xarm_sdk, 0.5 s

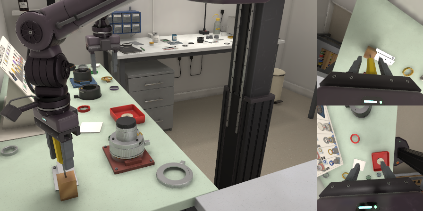R 386 -199 181, 0 0 -100, -100 1 0, 62. L 590 197 105, 0 0 -100, 38 -92 0, 50. Base. Camera 611 774 471, -38 -84 -40, -91 41 1
right.set_servo_cartesian([386.3, -199.1, 181.4, -179.7, -0.1, -90.5])
right.set_gripper_position(481)
left.set_servo_cartesian([589.8, 197.1, 104.6, -179.8, -0.1, 22.6])
left.set_gripper_position(386)
base.move(0.0, 0.0, 0.0)

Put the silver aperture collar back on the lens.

right.set_servo_cartesian([386.3, -199.1, 181.5, -179.7, -0.1, -90.5])
left.set_servo_cartesian([573.9, 189.1, 118.6, -179.8, -0.1, 22.6])
left.set_gripper_position(695)
base.move(0.1, 0.0, 0.0)
